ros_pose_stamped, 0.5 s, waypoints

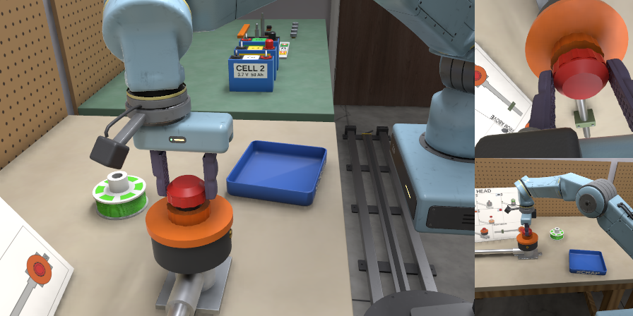R 540 469 150, 0 1 -100, -100 3 0, 46. Camera 382 916 426, 14 -87 -46, -99 -14 -3
pose: {position: {x: 0.5397, y: 0.4688, z: 0.1495}, orientation: {x: -0.696, y: 0.718, z: 0.005, w: 0.003}}
gripper: {position: 0.0458}

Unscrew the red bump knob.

pose: {position: {x: 0.5363, y: 0.4833, z: 0.1496}, orientation: {x: -0.899, y: 0.437, z: 0.005, w: 0.006}}
gripper: {position: 0.0360}
